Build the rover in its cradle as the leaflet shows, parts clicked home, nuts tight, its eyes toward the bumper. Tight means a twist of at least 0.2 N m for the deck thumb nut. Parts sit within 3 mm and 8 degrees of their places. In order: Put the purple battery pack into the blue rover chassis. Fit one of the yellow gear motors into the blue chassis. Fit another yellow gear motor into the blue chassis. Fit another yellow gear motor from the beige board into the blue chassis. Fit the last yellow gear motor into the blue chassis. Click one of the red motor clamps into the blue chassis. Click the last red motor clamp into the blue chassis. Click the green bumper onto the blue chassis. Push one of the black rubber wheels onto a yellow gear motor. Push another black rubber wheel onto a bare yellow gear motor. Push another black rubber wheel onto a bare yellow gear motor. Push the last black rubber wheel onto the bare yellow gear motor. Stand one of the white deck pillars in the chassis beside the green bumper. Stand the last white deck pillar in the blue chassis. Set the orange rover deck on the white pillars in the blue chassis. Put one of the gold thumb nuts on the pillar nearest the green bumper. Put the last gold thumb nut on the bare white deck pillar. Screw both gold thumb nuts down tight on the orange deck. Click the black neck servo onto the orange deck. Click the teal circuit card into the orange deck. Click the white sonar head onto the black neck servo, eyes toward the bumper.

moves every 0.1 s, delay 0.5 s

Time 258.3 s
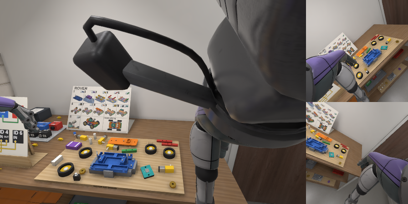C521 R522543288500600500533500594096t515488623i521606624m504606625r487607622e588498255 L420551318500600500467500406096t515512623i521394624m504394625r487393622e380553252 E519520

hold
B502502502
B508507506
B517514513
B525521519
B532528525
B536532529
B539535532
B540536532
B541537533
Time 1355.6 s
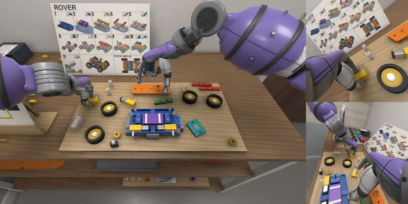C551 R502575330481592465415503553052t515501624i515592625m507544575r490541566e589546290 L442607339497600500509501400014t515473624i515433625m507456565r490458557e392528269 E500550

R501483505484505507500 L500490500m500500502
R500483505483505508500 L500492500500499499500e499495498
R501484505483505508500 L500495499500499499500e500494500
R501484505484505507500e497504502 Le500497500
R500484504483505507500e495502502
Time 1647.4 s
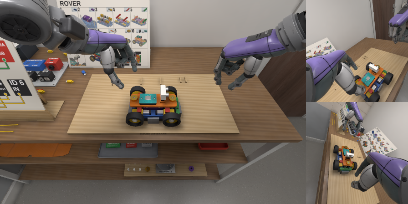C550 R551565318500600500418500557007t515531625i516562626m506544574r490540566e624523254 L483561321526596494452507412035t515488624i515419625m506456574r490460566e394509266 E500550

L489507497501506504500
hold
L500500500
hold
hold
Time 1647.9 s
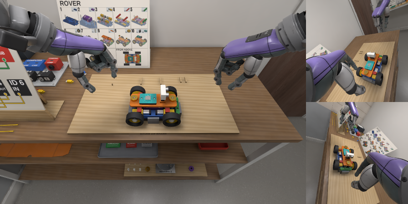C551 R551564318500600500418500557007t515531625i516562626m506544574r490540566e624523254 L470563317512599496432505427035t515488624i515419625m506456574r490460566e388514258 E500550

hold
hold
hold
hold
hold
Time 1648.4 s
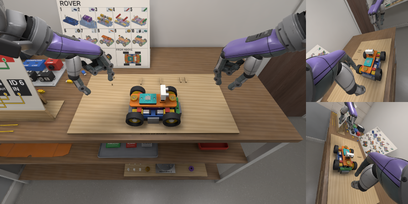C550 R551564318500600500418500557007t515531625i516562626m506544574r490540566e624523254 L468564317510599496430504429035t515488624i515419625m506456574r490460566e387516257 E500550

hold
hold
hold
hold
hold
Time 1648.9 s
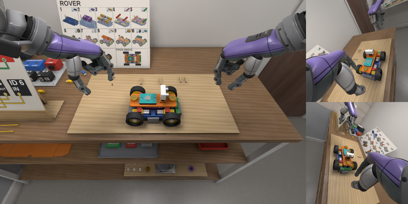C551 R551564318500600500418500557007t515531625i516562626m506544574r490540566e624523254 L468564317510599496430504429035t515488624i515419625m506456574r490460566e387515257 E500550

done
